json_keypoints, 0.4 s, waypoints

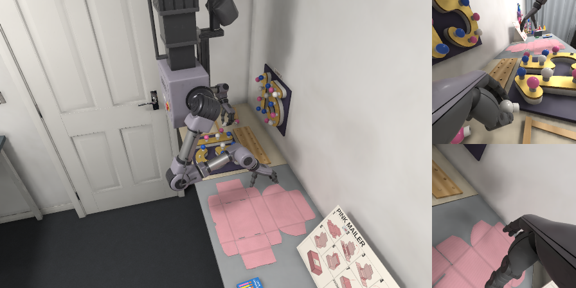R 295 -303 964, 1 -11 -99, 100 8 0, 96, tips 15 -12 123, 26 105 124, 5 106 125, -16 106 122, -40 102 103. L 348 371 865, -31 -29 -90, -52 85 -9, 23, tips 15 -27 124, 22 -65 126, 5 -66 125, -12 -42 56, -28 -39 51. Base. Camera -250 -1246 2082, 24 74 -63, 95 -32 -2
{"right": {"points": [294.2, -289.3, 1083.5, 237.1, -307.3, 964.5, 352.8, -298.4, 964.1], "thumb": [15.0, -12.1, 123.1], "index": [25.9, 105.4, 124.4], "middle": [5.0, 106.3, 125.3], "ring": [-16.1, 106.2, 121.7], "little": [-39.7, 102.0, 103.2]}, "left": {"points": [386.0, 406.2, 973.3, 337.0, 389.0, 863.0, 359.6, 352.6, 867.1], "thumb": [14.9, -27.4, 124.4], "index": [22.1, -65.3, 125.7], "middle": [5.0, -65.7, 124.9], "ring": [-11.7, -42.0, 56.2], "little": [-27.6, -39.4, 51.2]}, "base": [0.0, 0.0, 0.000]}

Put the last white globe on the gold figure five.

{"right": {"points": [294.3, -289.4, 1083.8, 237.2, -307.5, 964.7, 352.8, -298.6, 964.4], "thumb": [15.0, -12.0, 123.1]}, "left": {"points": [332.1, 352.9, 1030.8, 304.7, 331.1, 915.2, 312.2, 305.1, 921.7], "thumb": [16.9, -47.4, 118.4], "index": [21.1, -54.3, 122.7], "middle": [5.0, -56.7, 121.9], "ring": [-11.7, -43.2, 55.9], "little": [-27.3, -39.3, 51.2]}, "base": [-0.1, 0.1, -0.001]}
